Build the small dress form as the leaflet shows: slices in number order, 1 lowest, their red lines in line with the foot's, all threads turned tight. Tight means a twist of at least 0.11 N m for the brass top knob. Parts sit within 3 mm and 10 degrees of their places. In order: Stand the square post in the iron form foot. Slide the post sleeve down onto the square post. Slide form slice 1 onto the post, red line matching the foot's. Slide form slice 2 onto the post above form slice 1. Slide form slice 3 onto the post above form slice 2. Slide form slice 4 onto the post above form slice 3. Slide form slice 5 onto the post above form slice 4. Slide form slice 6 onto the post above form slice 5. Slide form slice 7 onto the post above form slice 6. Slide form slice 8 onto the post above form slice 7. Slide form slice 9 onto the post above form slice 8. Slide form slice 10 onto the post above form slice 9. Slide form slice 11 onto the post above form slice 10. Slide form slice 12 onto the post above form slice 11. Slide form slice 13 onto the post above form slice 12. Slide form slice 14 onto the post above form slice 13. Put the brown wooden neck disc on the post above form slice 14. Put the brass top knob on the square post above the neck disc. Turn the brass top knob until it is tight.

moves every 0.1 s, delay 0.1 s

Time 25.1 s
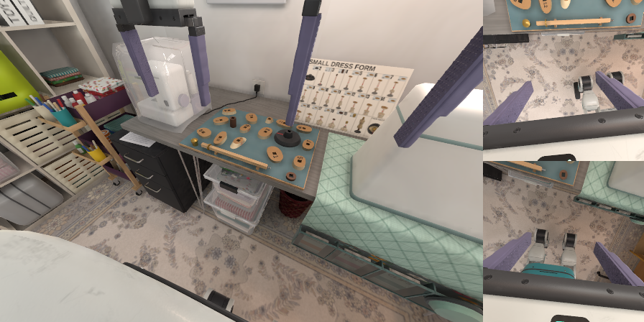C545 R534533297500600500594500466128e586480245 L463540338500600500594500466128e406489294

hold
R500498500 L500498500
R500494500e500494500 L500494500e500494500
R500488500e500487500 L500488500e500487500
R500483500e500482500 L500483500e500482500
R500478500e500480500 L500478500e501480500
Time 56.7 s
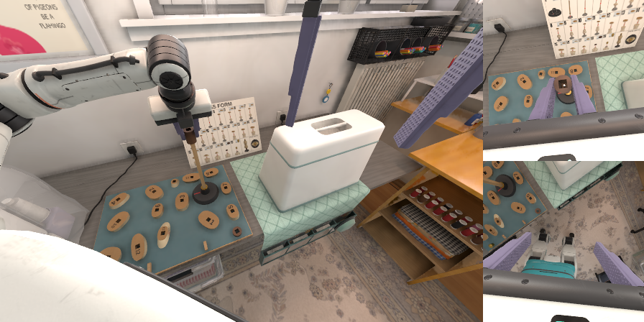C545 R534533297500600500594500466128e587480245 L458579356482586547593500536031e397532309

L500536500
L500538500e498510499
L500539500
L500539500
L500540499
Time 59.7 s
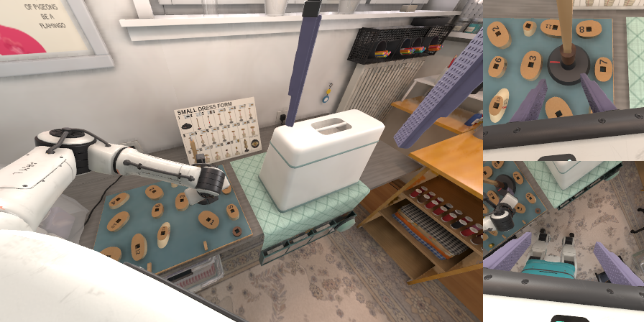C545 R534533297500600500594500466128e587480245 L464639335469587539578500563069e414561314

L506511470500478500500
L504508479500485500500
L502505487500491500500
L501503494
hold
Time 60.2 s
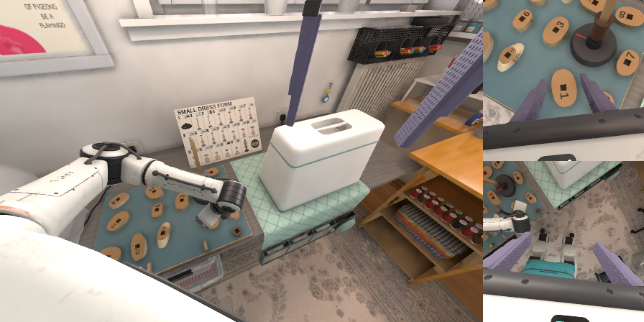C545 R534533297500600500594500466128e587480245 L466643322458586527554500584069e422568314

hold
L500502501
L500506501
L499511500
L499515500
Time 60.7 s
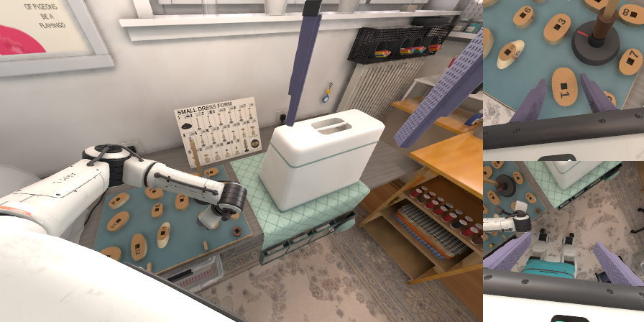C545 R534533297500600500594500466128e587480245 L466646322458586527554500584069e422569313

L500517500
L500517500
L500513501
L500508500500500500495
L500503500
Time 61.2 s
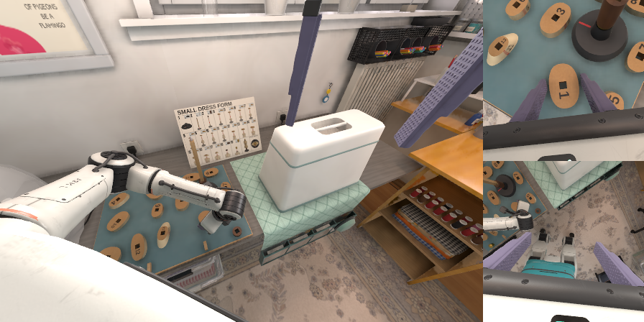C545 R534533297500600500594500466128e587480245 L466654322458586527554500584069e423573312

hold
L500500500500500500495
hold
L500500500500500500495
hold
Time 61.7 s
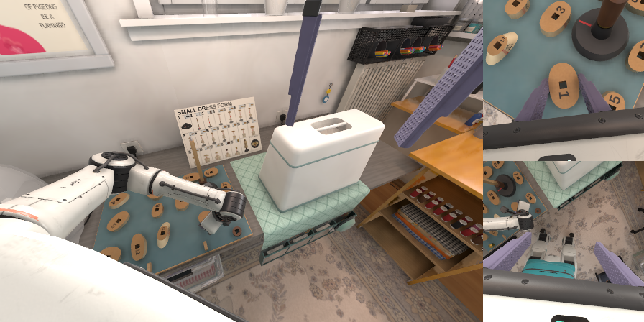C545 R534533297500600500594500466128e587480245 L466654322458586527554500584058e423573312

hold
L500499500
L500493500500500500495e499494503
L499484501
L495473502500502500500
L490462505500504500500
L482455508499508500500
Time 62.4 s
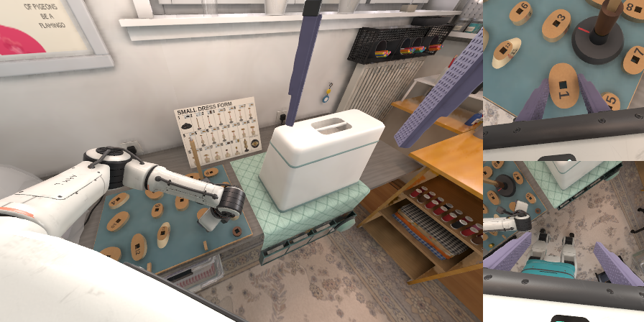C545 R534533297500600500594500466128e587480245 L464645323459587529557499582058e418567313

L475451511500511501500e464466498
L472450513500512501500e461464493
L472449514500512501500e460466487
L476449515500512501500e463468484
L480449518500512501500
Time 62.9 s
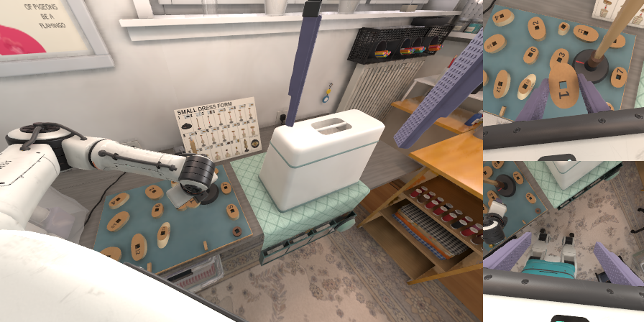C545 R534533297500600500594500466128e587480245 L450617330467587537573499568058e396548307

L486448522500512501500
L491448524500512501500
L495448526500512501500
L497448527500512500500
L498453525500511500500
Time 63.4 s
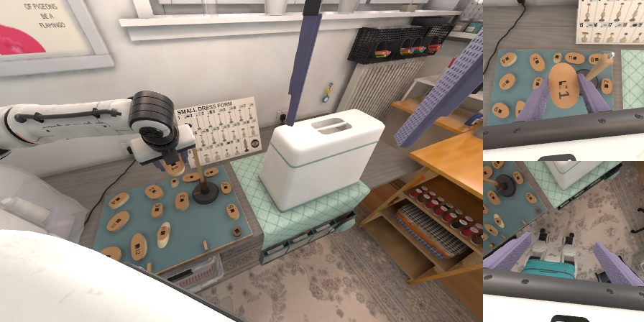C545 R534533297500600500594500466128e587480245 L445588342476587543587500549058e387537300

L499461521501509501500e498486498
L499474515501507501500
L500484509501504500500
L500493504
L500498501
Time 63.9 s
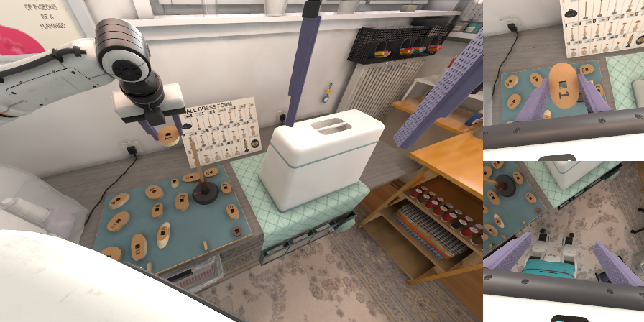C545 R534533297500600500594500466128e587480245 L444572351482587546593500537058e386533299

hold
hold
L505501501
L511501503
L520501506
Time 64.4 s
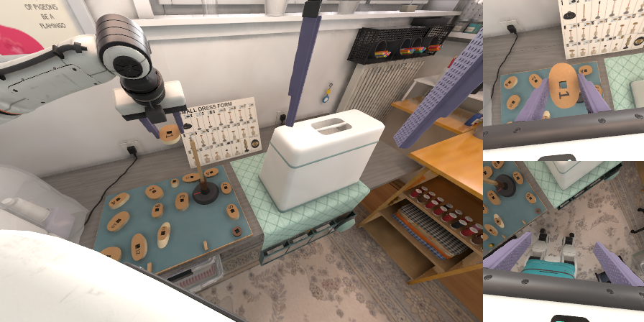C545 R534533297500600500594500466128e587480245 L446572352482587547593500537058e388532301

L527502509
L526504508
L521507506
L512510504
L504513502
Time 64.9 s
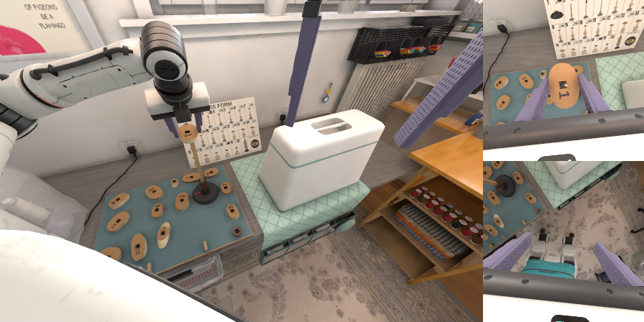C545 R534533297500600500594500466128e587480245 L458574355481587546593500537058e398532309

L501513500
L500512500
L500516500
L500523500
L500531500
